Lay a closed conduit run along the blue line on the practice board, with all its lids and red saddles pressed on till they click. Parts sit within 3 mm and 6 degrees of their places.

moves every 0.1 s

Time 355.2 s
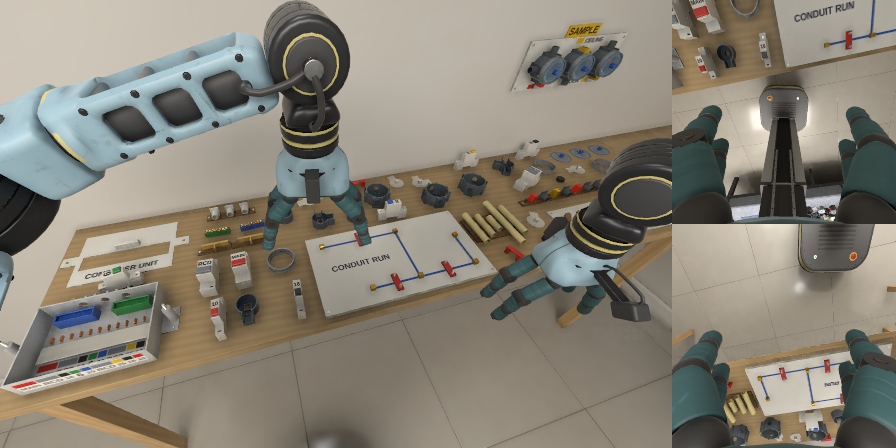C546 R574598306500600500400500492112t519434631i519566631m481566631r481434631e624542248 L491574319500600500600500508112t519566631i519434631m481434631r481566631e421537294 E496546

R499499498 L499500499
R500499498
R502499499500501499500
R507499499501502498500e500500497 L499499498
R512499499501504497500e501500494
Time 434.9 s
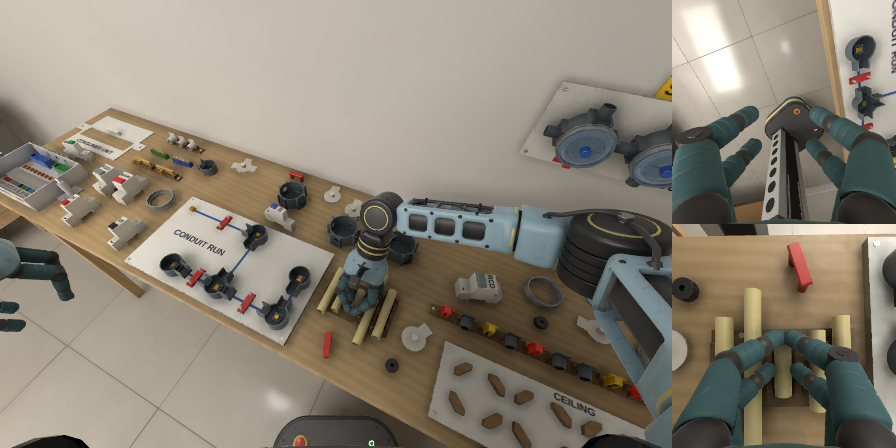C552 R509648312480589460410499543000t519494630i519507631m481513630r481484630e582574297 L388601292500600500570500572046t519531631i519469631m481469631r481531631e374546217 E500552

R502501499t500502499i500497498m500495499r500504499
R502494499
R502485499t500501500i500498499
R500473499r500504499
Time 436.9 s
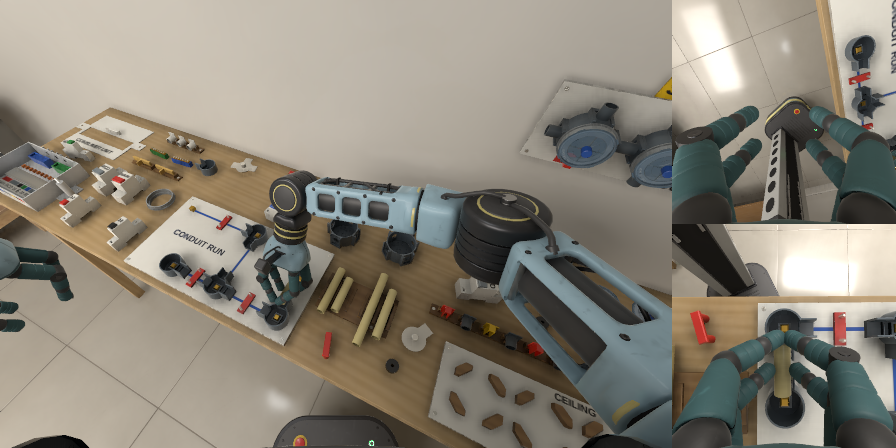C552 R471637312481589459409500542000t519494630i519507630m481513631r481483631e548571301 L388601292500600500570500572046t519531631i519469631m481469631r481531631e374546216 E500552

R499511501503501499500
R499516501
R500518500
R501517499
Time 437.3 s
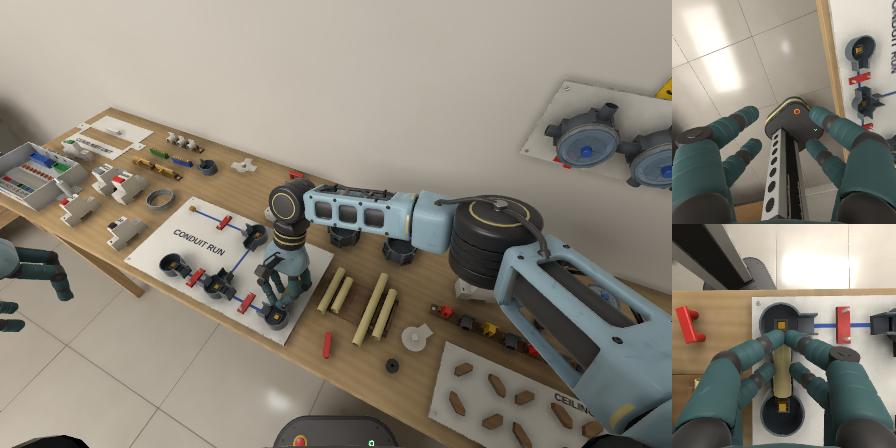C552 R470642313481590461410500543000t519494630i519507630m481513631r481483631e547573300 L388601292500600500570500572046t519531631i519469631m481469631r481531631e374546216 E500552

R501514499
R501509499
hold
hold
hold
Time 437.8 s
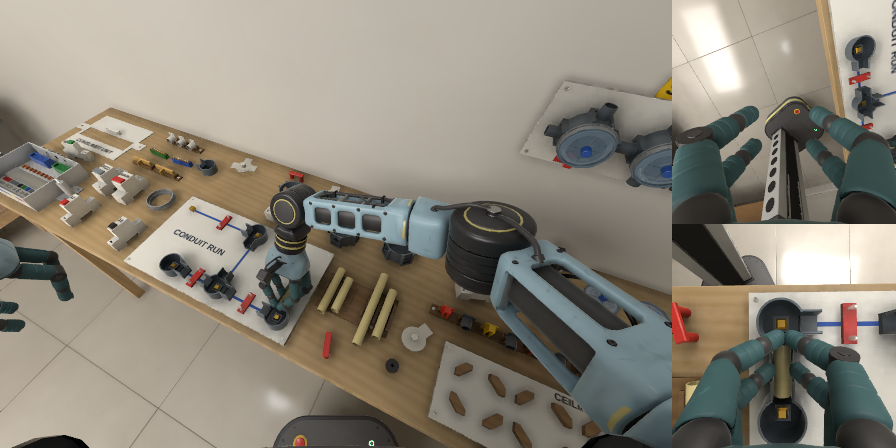C552 R470645313482590461410500543000t519494630i519507630m481513631r481484631e546575300 L388601292500600500570500572046t519531631i519469631m481469631r481531631e374546217 E500552

R501496499
R501490499
R501486499
R501484499
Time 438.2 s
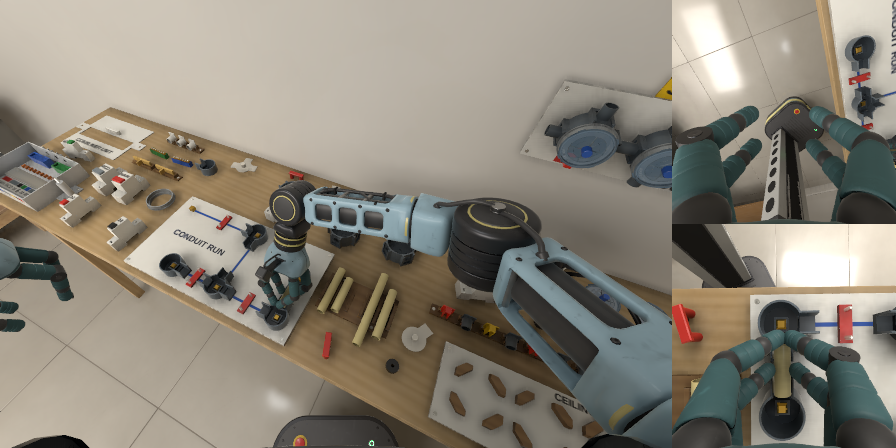C552 R470642313481590461410500543000t519494630i519507630m481513631r481483631e547574300 L388601292500600500570500572046t519531631i519469631m481469631r481531631e374546216 E500552

hold
R501493499
hold
hold
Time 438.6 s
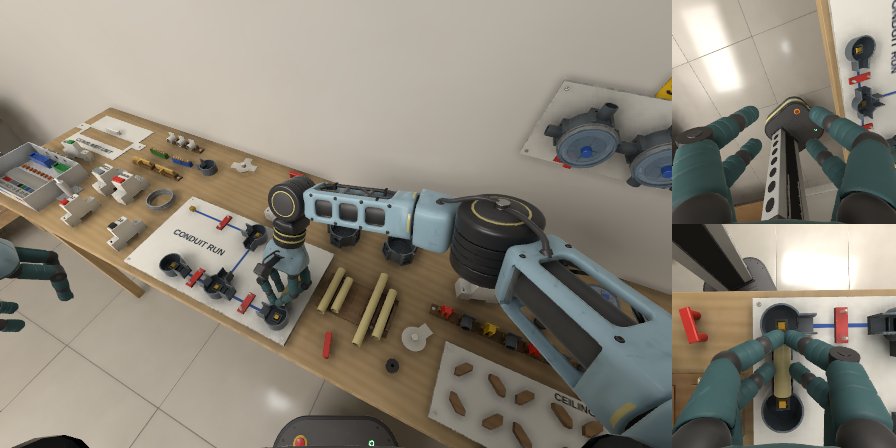C552 R470640313481590461410500543000t519494630i519507630m481513631r481483631e547573300 L388601292500600500570500572046t519531631i519469631m481469631r481531631e374546216 E500552

hold
R501505499
R501510499501500500500
R501514499
R501513499
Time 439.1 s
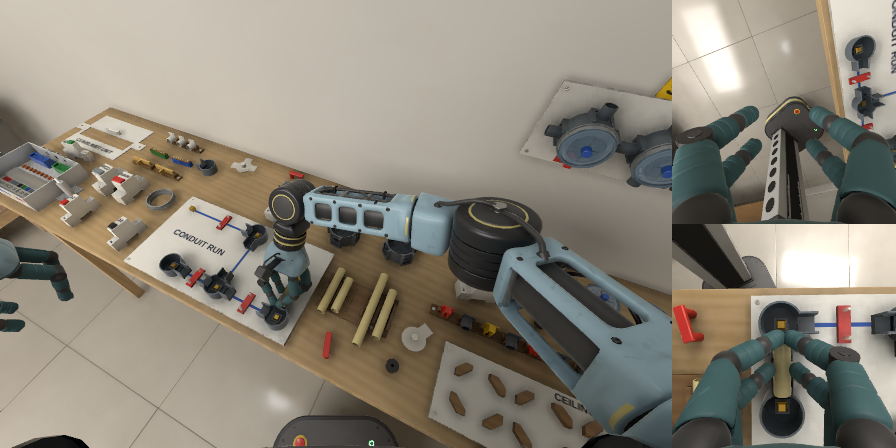C552 R470642313482590461410500543000t519494630i519507630m481513631r481483631e547574300 L388601292500600500570500572046t519531631i519469631m481469631r481531631e374546216 E500552

R501509498
hold
hold
hold
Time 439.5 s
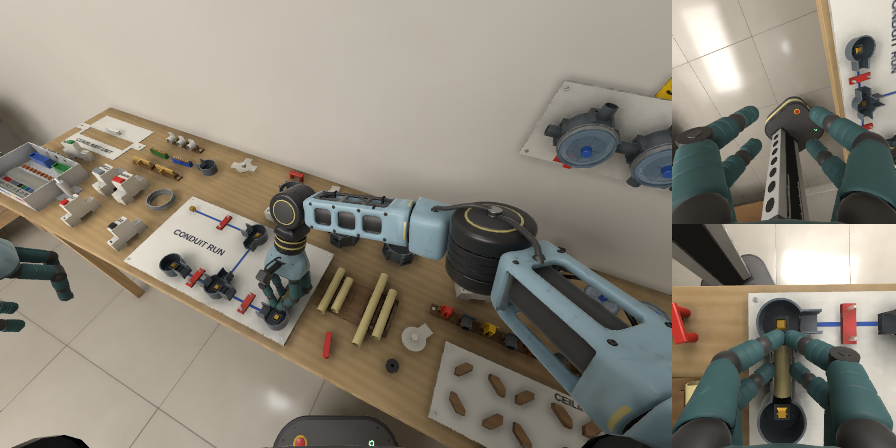C552 R470645313482591462410500543000t519494630i519507630m481513631r481483631e546575299 L388601292500600500570500572046t519531631i519469631m481469631r481531631e374546216 E500552

R501495499
R501490499
R501486499e502491503
R501485499
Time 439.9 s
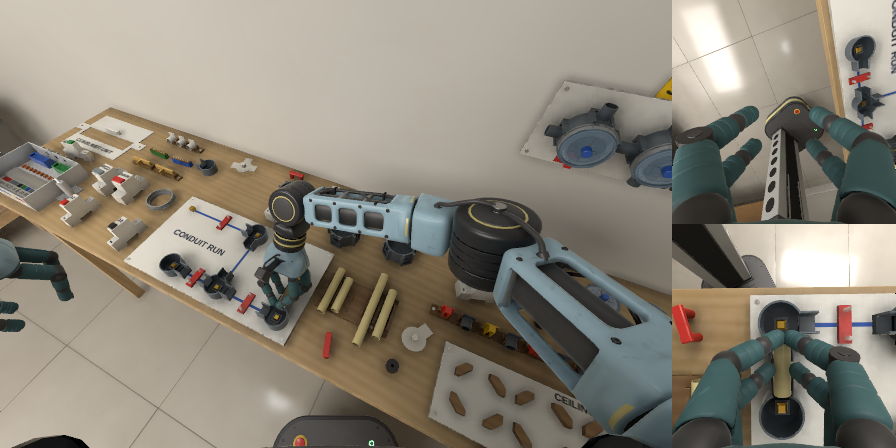C552 R470642313482591462410500543000t519494630i519507630m481513631r481483631e547574300 L388601292500600500570500572046t519531631i519469631m481469631r481531631e374546216 E500552

R501489499
hold
hold
hold
hold
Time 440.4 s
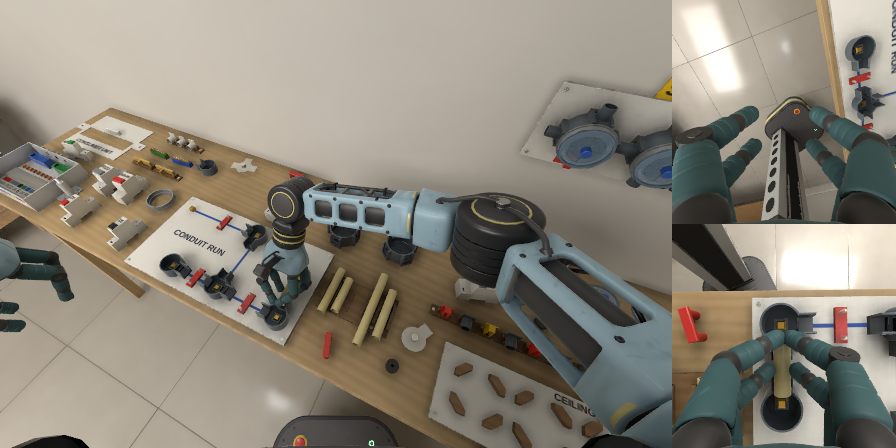C552 R470640313482591462410500543000t519494630i519507630m481513631r481483631e547572300 L388601292500600500570500572046t519531631i519469631m481469631r481531631e374546216 E500552

R501505499
R502510498
R502514498
R502513499
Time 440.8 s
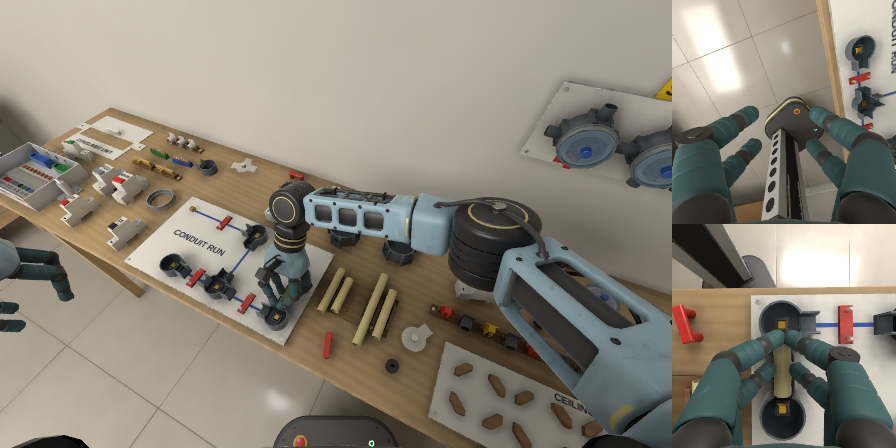C552 R470643313482591462410500543000t519494630i519507630m481513631r481483631e547574300 L388601292500600500570500572046t519531631i519469631m481469631r481531631e374546216 E500552

R501509499
hold
hold
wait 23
Lt500497500i500503500m500503500r500497500
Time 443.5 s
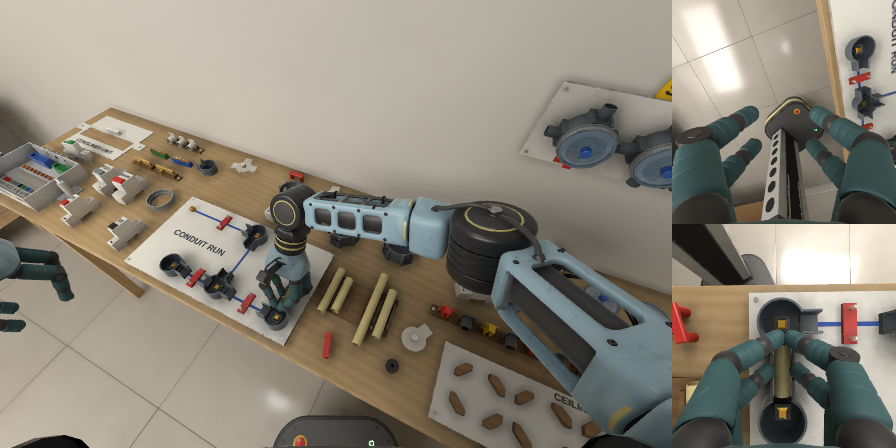C552 R470645313482591462410500543000t519494630i519507630m481513631r481483631e546575299 L388601292500600500570500572046t519531631i519469631m481469631r481531631e374546216 E500552

R501499499t500499500i500499499m500498499r500503499 Lt500488500i500512500m500512500r500488500
Rt500493501i500506500m500502500r500500499
R501498499t500488500i500511500m500506500r500498500 Lt500495500i500505500m500504500r500495500
R501490499t500489500i500512501m500506500r500497500 Lt500496499i500507498m500507498r500493498
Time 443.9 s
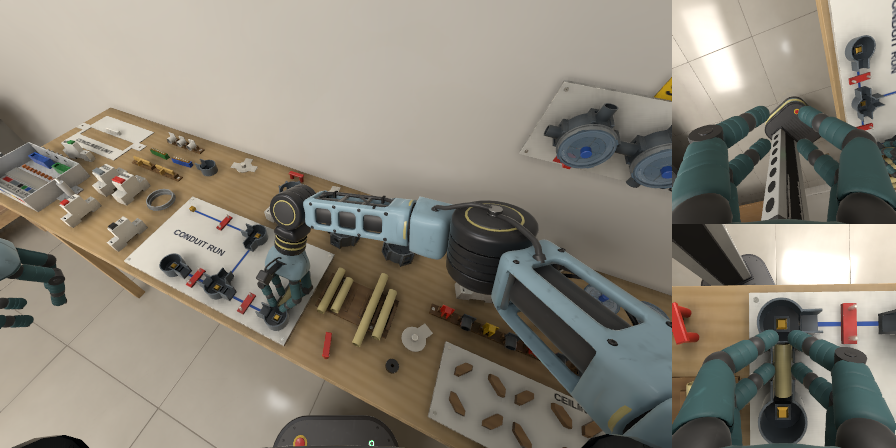C552 R470645313482591462410500543012t519485631i519513630m481516631r481483630e546575299 L388601292500600500570500572026t519521631i519479631m481479631r481521631e374546216 E500552

R501480499m500505500r500497501 L504500499500501500500t500497500i500504500m500504500r500496500
R504468498 L519502501500505500500t500495499i500507498m500508498r500493498
R509460498m500501500e516481508 L537505503500509500500t500490497i500515495m500515495r500485495
R522456496e530477509 L558509505500514500500t500498500i500502500m500502500r500498500
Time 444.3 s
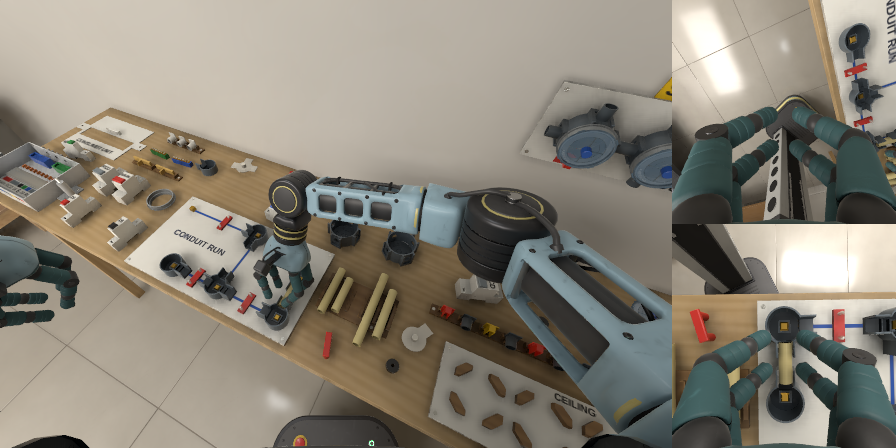C552 R472634312481591462410499543023t519481631i519519631m481520631r481480631e550571301 L395602293500600500574500567008t519513629i519489628m481490628r481511628e374546219 E500552

R537456495 L573511507500518500500t500494499i500509498m500508498r500492498
R554462492503497498500 L581513507500521500500t500505502i500492503m500492503r500508503
R567470490506495497500 L584513507500522500500
R575478488508494496500 L585514507500522499500
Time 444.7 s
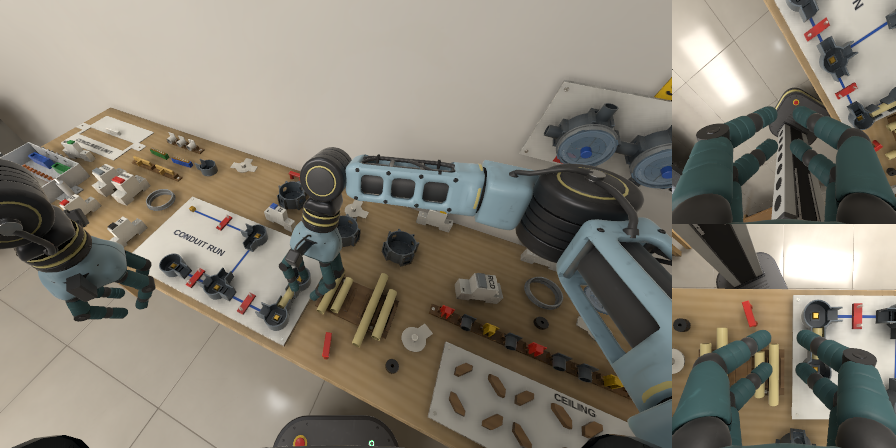C552 R489622310484593466408499540023t519481631i519520631m481520631r481480631e567564303 L421607296499600500588501548016t519516631i519485630m481485630r481515630e371549235 E500552

R579482486507494496500e570481484 L585514507500522499500
R581484486506494496500e569481477 L585514507500522499500i500499501
R581485486506495496500e567482470 L585514507500522499500e538525588
R582486486506495496500e565485462 L585514507500521499500e549522584
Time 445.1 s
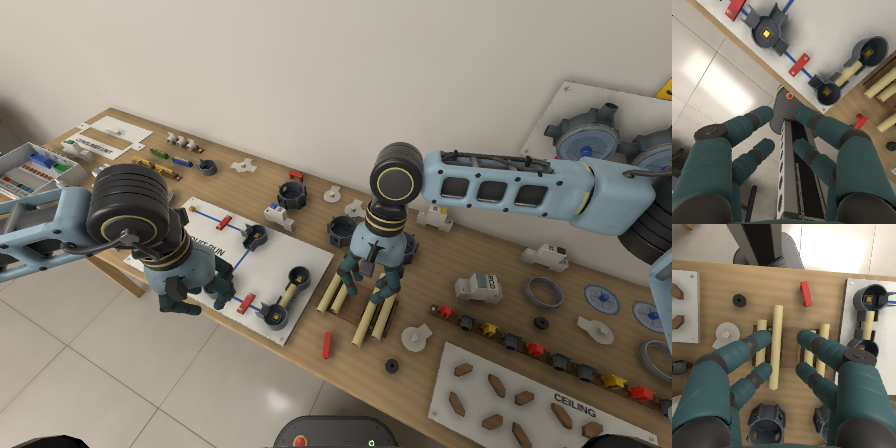C552 R515617306489596474406498535023t519481631i519520631m481520631r481480631e591557296 L449612299499600499597501524019t519517631i519482631m481483631r481518631e378558264 E500552

R582486486506495496500e562486455 L585514507500521499500
R582486486506495497500 L585514507501521500500
R582486486506495497500 L585513507501522500500
R581486486506495497500 L585513508501522499500
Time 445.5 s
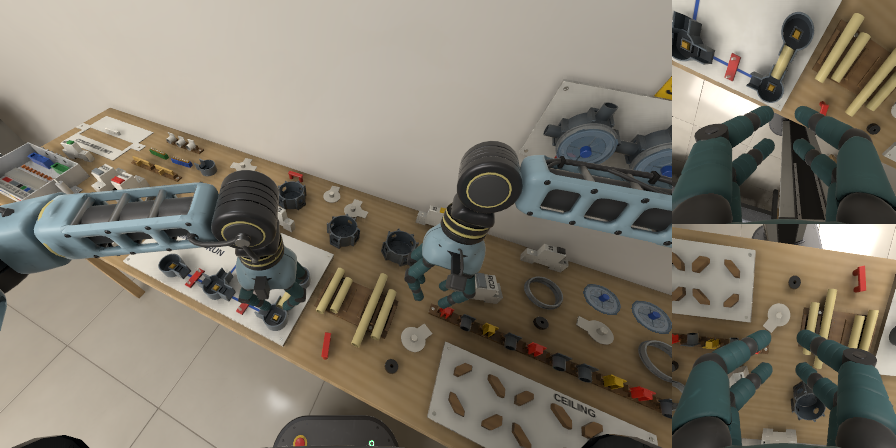C552 R542612303492598481404498530023t519481631i519520631m481520631r481480631e611553279 L477616302499600499600501499019t519518631i519483631m481483631r481518631e399564289 E500552

R581486486506495496500 L585514508501522499500
R581485486506495496500 L584515508501523499500
R580485486506495497500 L583515507501523499500
R581486487506495497500 L577517507501523499500
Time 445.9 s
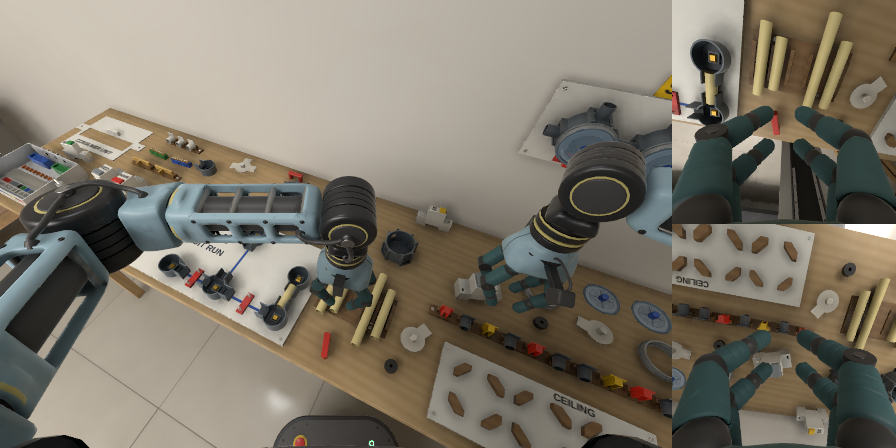C552 R569607299496599489403498524023t519481631i519520631m481520631r481480631e624551253 L505622305499600499596501473019t519518631i519483631m481483631r481518631e425568300 E500552

R580486486507495497500 L569520506501521499500
R580486486507495497500 L554525505501515499500
R577486487507495497500e496503438 L539528504e532506496
R568487488506496497500e494505451 L522522503501503498500e523509495
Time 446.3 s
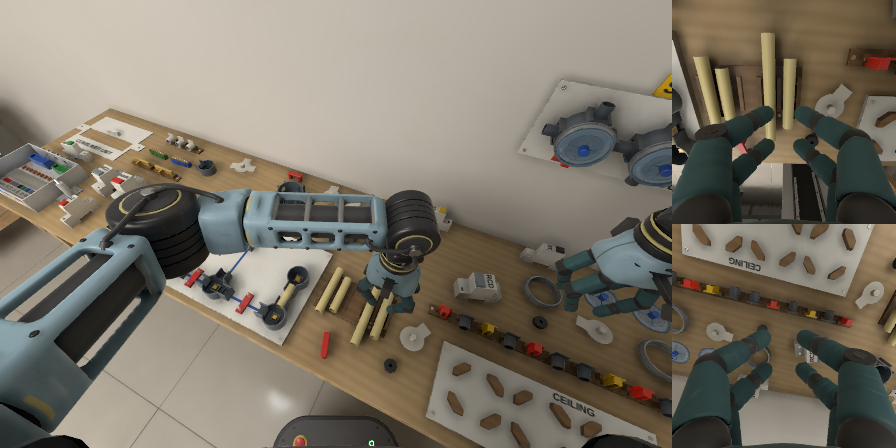C552 R592603296497600496402498519023t519481631i519520631m481520631r481480631e625551229 L521628307498600500591501458019t519518631i519483631m481483631r481518631e445570301 E500552

R555489490504497497500e494506465 L509513502
R535493493502498498500
R518497496
hold
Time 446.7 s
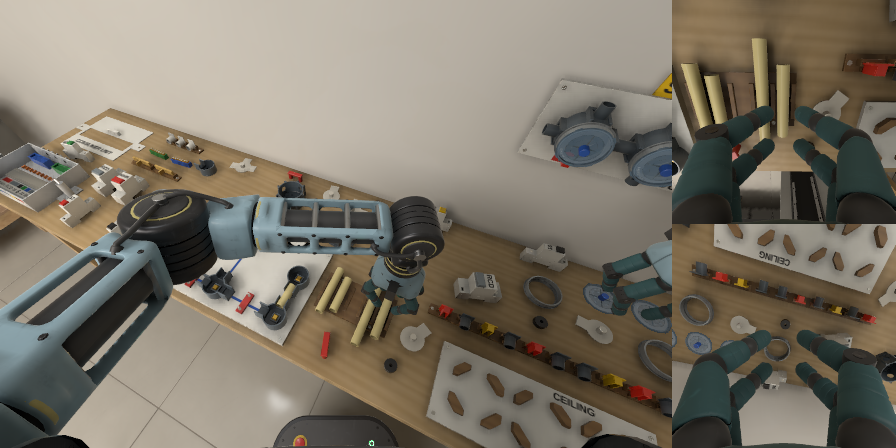C552 R607600294499600500401499516023t519481631i519520631m481520631r481480631e624552220 L524632307500600500591500458019t519518631i519483631m481483631r481518631e448571300 E500552

hold
hold
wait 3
R497499499
hold
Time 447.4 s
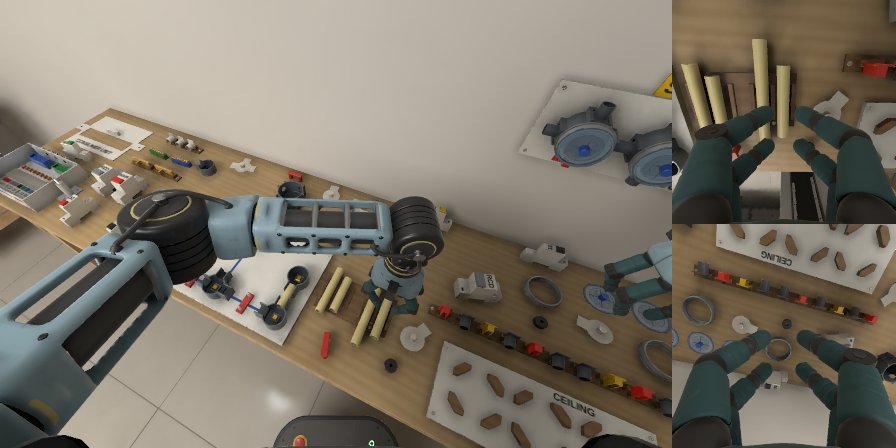C552 R607601294500600500401500516023t519481631i519520631m481520631r481480631e624552219 L524632307500600500591500458019t519518631i519483631m481483631r481518631e448571300 E500552

hold
hold
hold
L498515499
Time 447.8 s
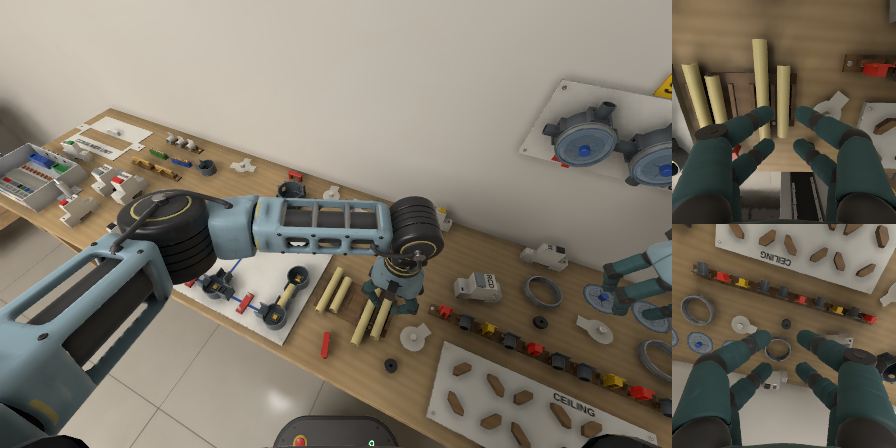C552 R607600294500600500401500516023t519481631i519520631m481520631r481480631e624552220 L524632307500600500591500458019t519518631i519483631m481483631r481518631e448571300 E500552

L497530499500501500500
L497541498
L497541499
L498535499
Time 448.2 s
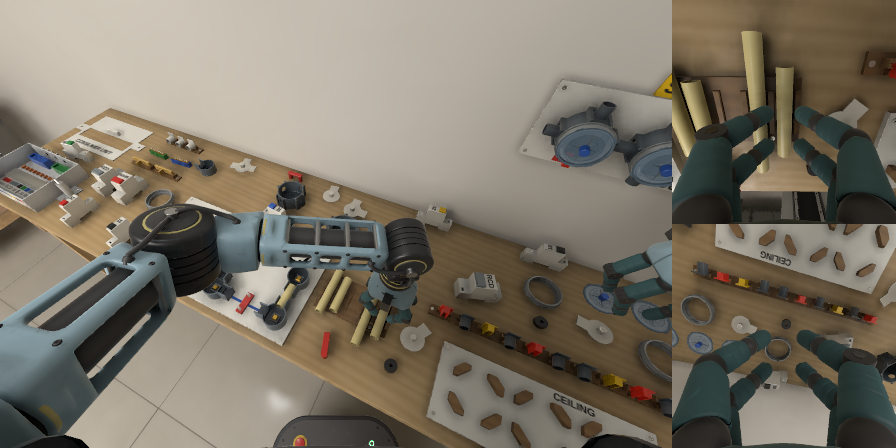C552 R607600294500600500401500516023t519481631i519520631m481520631r481480631e624552220 L523645307500600500590500457019t519518631i519483631m481483631r481518631e448576299 E500552

L499528499
L499517498
L499508499
hold
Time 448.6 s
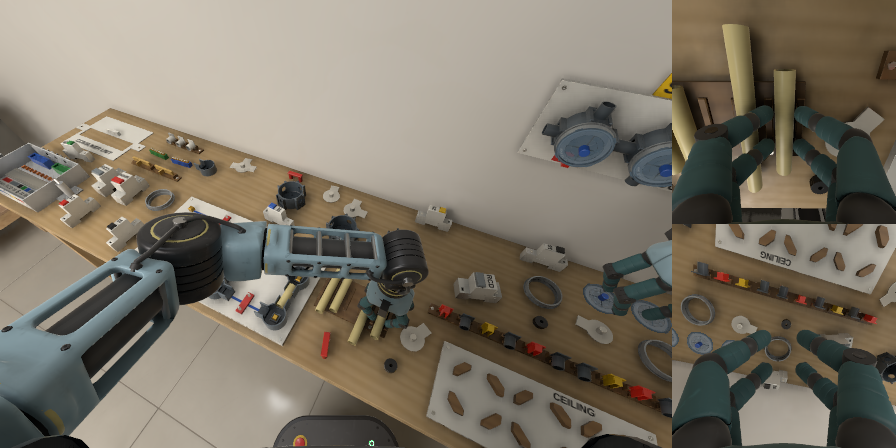C552 R607600294500600500401500516023t519481631i519520631m481520631r481480631e624552220 L523650307500600500590500457019t519517631i519482631m481483631r481517631e449579298 E500552

hold
R499499499 Lr500500501
hold
Lt500501501
Lt500496500m500504500r500496500
hold
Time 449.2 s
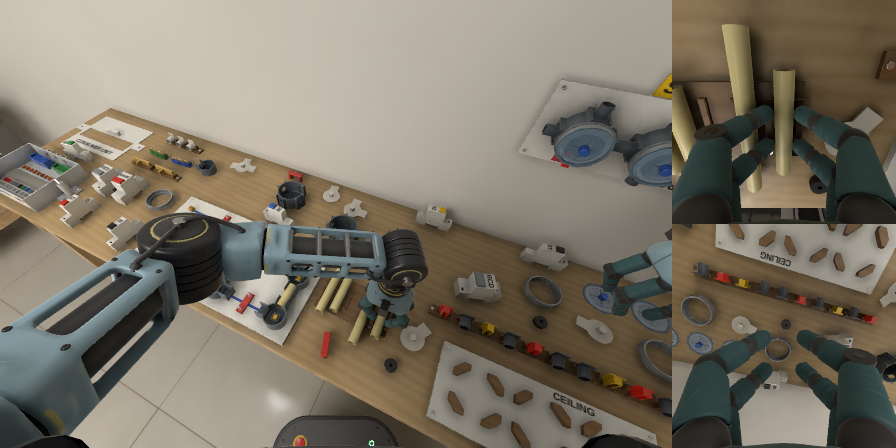C552 R607600294500600500401500516023t519481631i519520631m481520631r481480631e624552220 L524650308500600500590500457018t519516631i519482632m481483631r481516631e449579298 E500552

Lt500495500m500499500r500495500
Lt500496500m500499500r500496500
Lt500501500r500495500
Lr500495500
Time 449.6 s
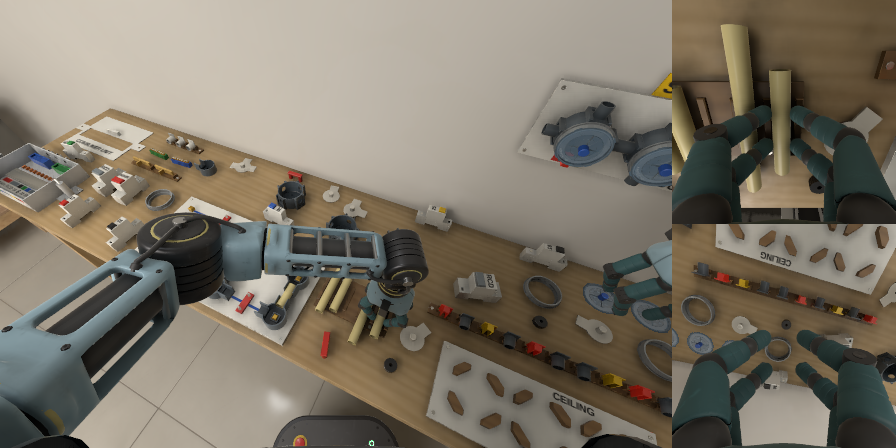C552 R607600294500600500401500516023t519481631i519520631m481520631r481480631e624552220 L524650308500600500590500457016t519514631i519481632m481481631r481514631e449579298 E500552

Lr500495500
Lt500497499i500506498m500504498r500496498
Lt500493498i500511496m500509497r500492496
hold
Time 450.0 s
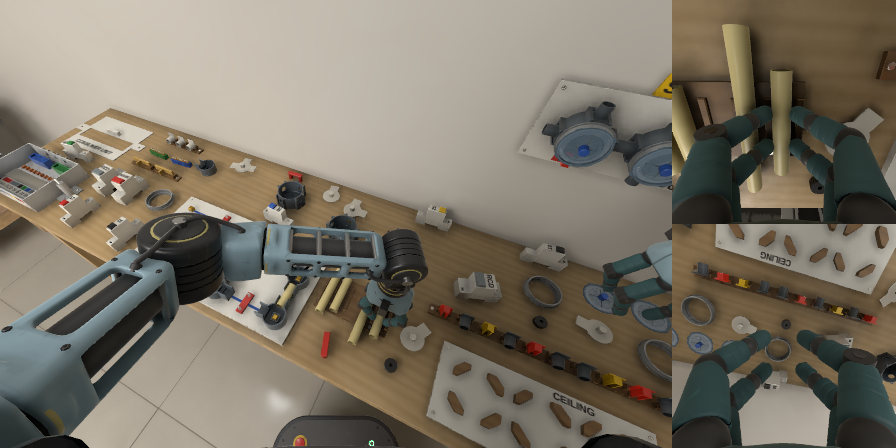C552 R607600294500600500401500516023t519481631i519520631m481520631r481480631e624552220 L523650308500600500590500457014t519512630i519482631m481483630r481513631e449579298 E500552

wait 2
L499501499
L499500499
L499494499
L499484499t500495498i500510497m500508498r500491497
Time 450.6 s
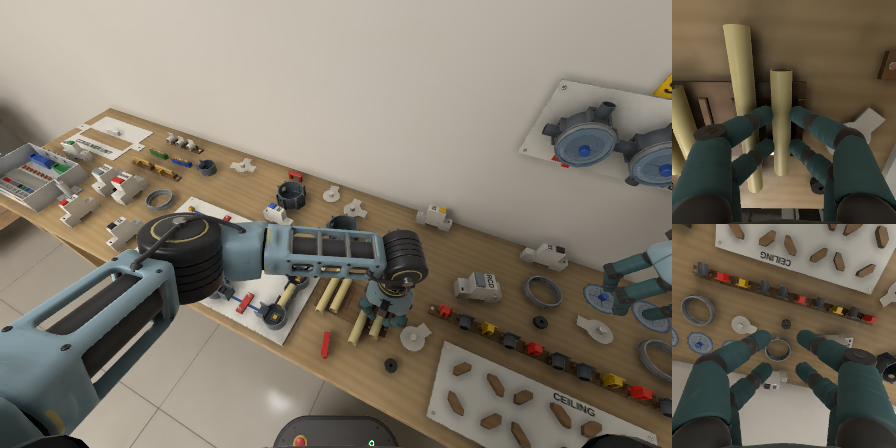C552 R607600294500600500401500516023t519481631i519520631m481520631r481480631e624552220 L523650307500600500590500457013t519512630i519483631m481483630r481512630e449579298 E500552

L499473499t500494498i500511497m500510497r500490497
L497463499t500493497i500512496m500511496r500489496
L490456499t500492497i500513495m500512496r500488495
L480450500
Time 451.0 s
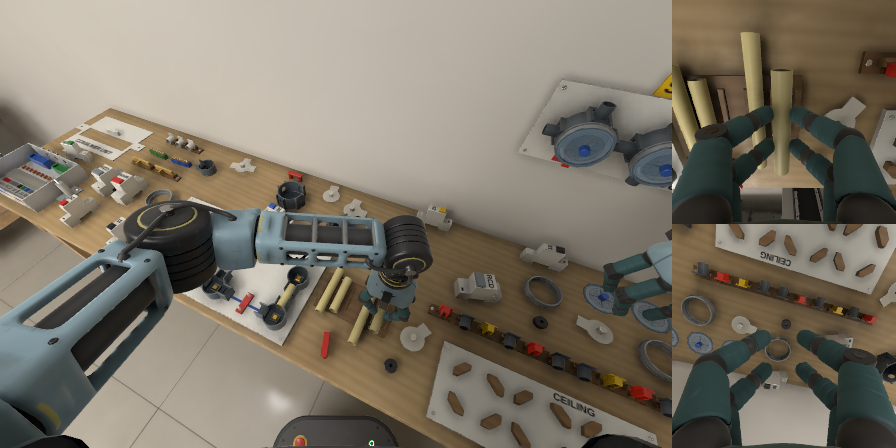C552 R607600294500600500401500516023t519481631i519520631m481520631r481480631e624552219 L522639307500600500590500457012t519512630i519483631m481484630r481512631e447574300 E500552

L469453501500492500500
L460462502500479500500
L450476503499464500500
L437487504499454501500
